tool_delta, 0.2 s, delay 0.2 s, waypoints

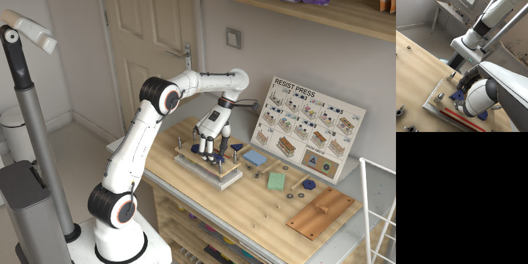R 12 1080 1434, 0 100 0, -73 0 -69, 28, tips 22 42 176, 34 91 178, 9 91 177, -14 61 80, -31 59 72. Base. Camera 1185, -3 56 83, 100 5 0

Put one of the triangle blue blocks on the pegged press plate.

R500500509500500500486t501511497i499495498m500495498r500500500l501500500 B500500500
